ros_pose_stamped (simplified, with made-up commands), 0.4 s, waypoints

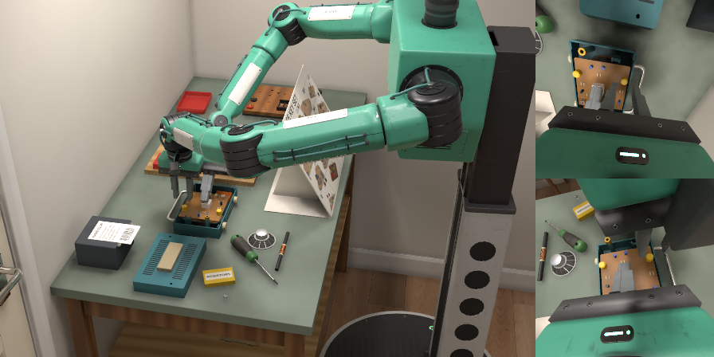R 618 -14 70, 9 72 -69, 99 -12 1, 0. L 673 5 90, 0 0 -100, 99 -12 0, 28. Base. Camera 278 1639 1245, 8 -83 -55, -99 -10 0
right_pose: {position: {x: 0.6178, y: -0.0143, z: 0.0697}, orientation: {x: -0.687, y: -0.612, z: -0.296, w: 0.257}}
right_gripper: {position: 0.0000}
left_pose: {position: {x: 0.6729, y: 0.0045, z: 0.0899}, orientation: {x: -0.748, y: -0.664, z: -0.001, w: 0.000}}
left_gripper: {position: 0.0278}
base: {forward: 0.0000, left: 0.0000, turn_left: 0.000}

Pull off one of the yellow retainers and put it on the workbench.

right_pose: {position: {x: 0.6149, y: -0.0153, z: 0.0534}, orientation: {x: -0.691, y: -0.615, z: -0.283, w: 0.253}}
right_gripper: {position: 0.0003}
left_pose: {position: {x: 0.6718, y: 0.0065, z: 0.0571}, orientation: {x: -0.744, y: -0.668, z: 0.001, w: -0.001}}
base: {forward: 0.0001, left: 0.0000, turn_left: -0.001}
